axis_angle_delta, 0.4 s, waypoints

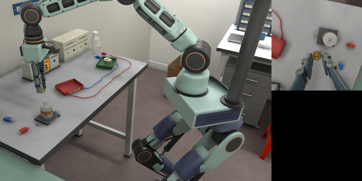R 621 -125 118, 0 1 -100, 33 95 1, 24. Base. Camera 576 816 659, -30 -80 -52, -95 31 6

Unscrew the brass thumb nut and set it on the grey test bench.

position: 0.6 -3.6 -1.8; rotation: -0.02 0.00 -1.00 16.5; gripper: 1.8
base: 0.0 0.0 0.0
